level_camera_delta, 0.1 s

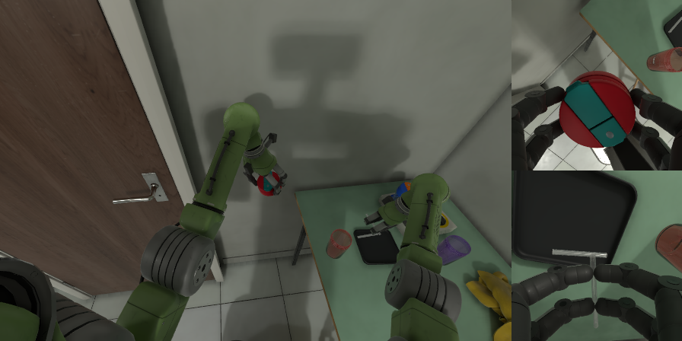R 427 724 397, -22 97 8, -92 -18 -35, 0, tips 18 -10 130, 18 6 130, -18 6 130, -18 -10 131. L 39 526 441, 28 96 7, 76 -18 -63, 64, tips 18 40 146, 18 -40 146, -18 -37 146, -18 38 147. Base. Camera 807, 0 73 68, 100 0 0

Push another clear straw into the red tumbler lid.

R441475521516474526500t500505497i500489493m500489492r500513492 L553485500496495491485t499486498i504522496m504518497r504480497 B500500500
